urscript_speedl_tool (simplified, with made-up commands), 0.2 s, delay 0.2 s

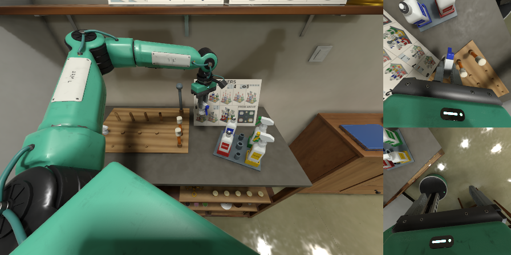R 513 195 88, 0 100 0, 87 0 -49, 110. L 54 379 522, -1 100 0, -81 -1 -59, 16. Base. Head 29 46. Camera 1487, 0 72 70, 100 0 0

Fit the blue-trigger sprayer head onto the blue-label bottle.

right: speedl(in_tool([0.001, 0.002, 0.001, 0.00, 0.00, 0.00]), a=5)
right: rq_move(0)
left: speedl(in_tool([0.175, -0.125, -0.020, 0.04, 0.00, -0.93]), a=5)
left: rq_move(255)
set_base([0.000, 0.000, 0.00])
set_head([0.00, 0.00])
